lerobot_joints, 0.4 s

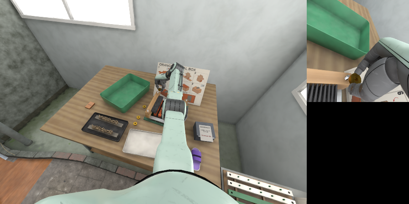R joints -18 61 34 29 -72 -55, 786 341 145, -1 0 -100, 36 93 -1, 11, tips 20 35 148, 21 77 150, 8 54 75, -13 52 67. Torso joints 635. Base. Head 28 48. Camera 100 37 813, 59 31 -74, 47 -88 0
{"j1.pos": -17.9, "j2.pos": 60.9, "j3.pos": 33.7, "j4.pos": 29.5, "j5.pos": -72.2, "j6.pos": -54.5, "grip.pos": 9, "thumb_x.pos": 19.6, "thumb_y.pos": 35.5, "thumb_z.pos": 148.4, "index_x.pos": 20.6, "index_y.pos": 76.7, "index_z.pos": 149.9, "middle_x.pos": 8.2, "middle_y.pos": 54.3, "middle_z.pos": 75.4, "ring_x.pos": -13.4, "ring_y.pos": 52.2, "ring_z.pos": 67.2, "t1.pos": 634.7, "forward.pos": 0.0, "left.pos": 0.0, "turn_left.pos": 0.0, "pan.pos": 27.9, "tilt.pos": 47.9}

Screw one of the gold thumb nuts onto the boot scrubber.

{"j1.pos": -18.0, "j2.pos": 60.4, "j3.pos": 34.2, "j4.pos": 29.8, "j5.pos": -71.8, "j6.pos": -54.9, "grip.pos": 0, "thumb_x.pos": 21.2, "thumb_y.pos": 50.1, "thumb_z.pos": 144.9, "index_x.pos": 22.7, "index_y.pos": 62.2, "index_z.pos": 145.6, "middle_x.pos": 8.2, "middle_y.pos": 53.5, "middle_z.pos": 76.0, "ring_x.pos": -13.4, "ring_y.pos": 52.3, "ring_z.pos": 67.3, "t1.pos": 634.7, "forward.pos": -0.1, "left.pos": 0.0, "turn_left.pos": 0.0, "pan.pos": 27.9, "tilt.pos": 47.9}
